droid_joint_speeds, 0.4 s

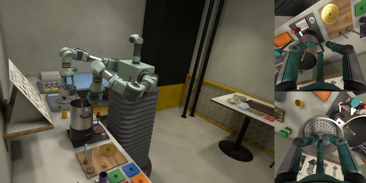R joints 105 29 -89 89 -118 120 114, 528 -141 1111, 0 1 -100, 6 100 1, 11, tips 0 -13 146, 13 7 146, -11 6 146. L joints 94 34 -75 114 -128 132 124, 434 135 1084, 0 1 -100, -1 100 1, 35, tips 0 26 147, 22 -13 146, -22 -13 147. Torso joints 398. Base. Camera 909 1035 1573, -63 -69 -35, -77 63 12

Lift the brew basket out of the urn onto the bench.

[-0.32, 0.22, -0.04, 0.02, -0.13, -0.29, 0.02, 1.00, 0.000, 0.000, 0.000, 0.000, 0.000, 0.000, 0.000, 0.000, 0.000, 0.07, -0.61, -0.08, -0.64, -0.05, -0.08, -0.01, 0.75, 0.000, 0.000, 0.000, 0.000, 0.000, 0.000, 0.000, 0.000, 0.000, 0.000, 0.000, 0.000, 0.000]
